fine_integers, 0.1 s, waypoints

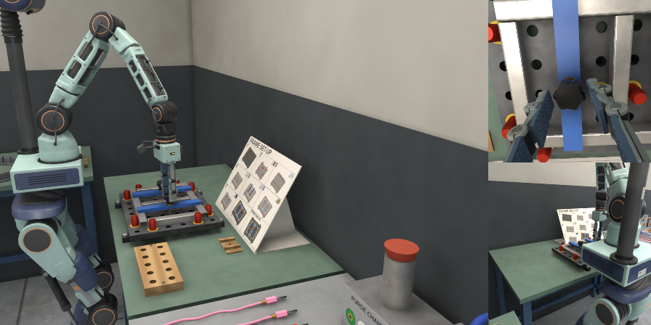R 375 -219 918, 0 0 -100, -22 98 0, 46. Base. Camera 144 -1626 1454, 32 90 -29, 94 -34 -1
37452,-21893,91832,-3420,31219,-34,4593,0,0,0

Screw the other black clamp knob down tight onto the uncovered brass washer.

37442,-21893,91934,-10984,29417,-26,4593,55,53,2
